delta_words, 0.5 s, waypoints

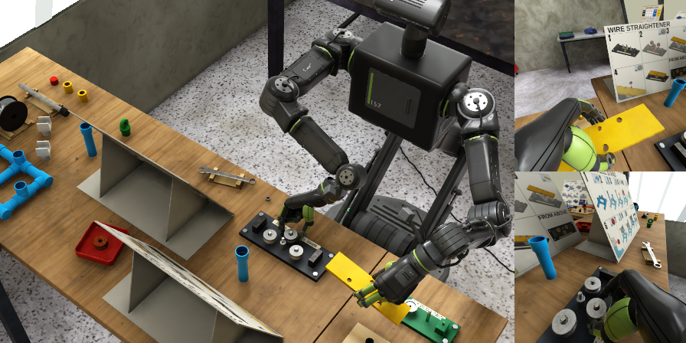R 62 1463 1142, -26 83 -49, -89 -1 46, 18, tips 16 23 124, 15 68 125, 6 45 63, -10 43 56, -22 42 51. L 229 1366 912, -42 84 34, 63 0 78, 51, tips 15 -15 124, 24 -80 126, 6 -81 126, -10 -43 56, -22 -41 51. Base. Camera 1497, -1 73 68, 100 2 0

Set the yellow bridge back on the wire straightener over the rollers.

R down 1 open 13t500490500i500511500m500499504r500500503l501498502 L up 1 close 15t503468492i499517497m500516496r500500500l501500501 B500500500
